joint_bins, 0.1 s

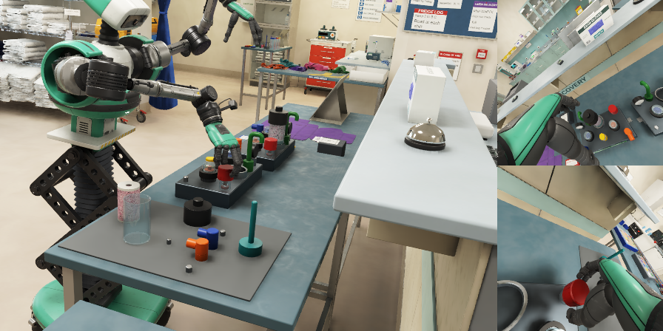R joints 107 47 -109 114 57 -86 105, 509 -184 108, 0 0 -100, 82 -57 0, 59, tips 15 10 124, 23 83 126, 6 84 125, -10 40 64, -22 40 58. L joints 118 60 -61 107 87 -108 44, 426 252 447, 0 0 -100, -100 0 0, 96, tips 15 12 123, 21 -106 124, 4 -106 125, -13 -107 122, -28 -104 102. Torso joints 273. Base. Camera 818 -1459 575, -18 93 -33, 97 21 8

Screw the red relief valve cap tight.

129 141 126 131 129 155 88 155 128 128 128 128 128 128 128 128 128 128 128 128 128 128 128 128 128 128 128 128 128 128 255 128 128 128 128 128 128 128 128 128 128 128 128 128 128 128 128 128 128 128
